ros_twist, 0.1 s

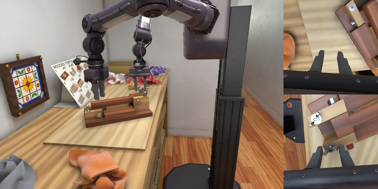R 369 48 953, 0 0 -100, 99 14 0, 38. L 495 334 1010, 0 -1 -100, -23 -97 1, 31. Base. Camera 176 1091 1279, 17 -93 -32, -99 -16 -4

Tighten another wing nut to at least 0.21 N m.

right_twist: {linear: {x: 0.000, y: 0.000, z: 0.000}, angular: {x: 0.00, y: 0.00, z: 2.08}}
right_gripper: {position: 0.038}
left_twist: {linear: {x: 0.000, y: 0.000, z: 0.000}, angular: {x: 0.00, y: 0.00, z: 0.00}}
left_gripper: {position: 0.031}
cmd_vel: {linear: {x: 0.000, y: 0.000}, angular: {z: 0.00}}
